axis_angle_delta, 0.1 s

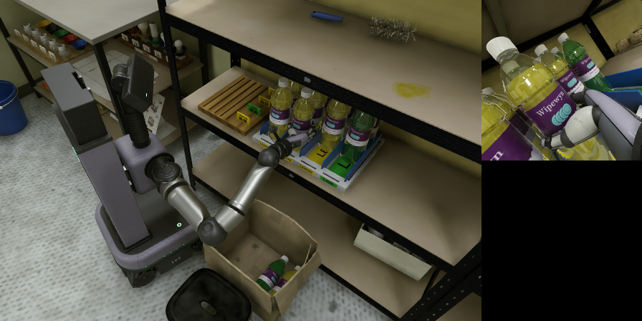R 534 -322 714, 69 72 -1, 73 -69 1, 62, tips 11 4 105, 16 79 106, 2 78 105, -12 79 102. Base. Camera -167 -947 1521, 39 55 -74, 82 -58 0

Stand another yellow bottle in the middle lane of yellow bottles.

position: 0.0 0.1 0.0; rotation: -0.57 0.82 0.09 0.2; gripper: 6.5; thumb: 0.1 -0.2 0.1; index: 0.0 0.1 0.0; middle: 0.0 0.3 0.0; ring: 0.0 0.3 0.0
base: 0.0 0.0 0.0
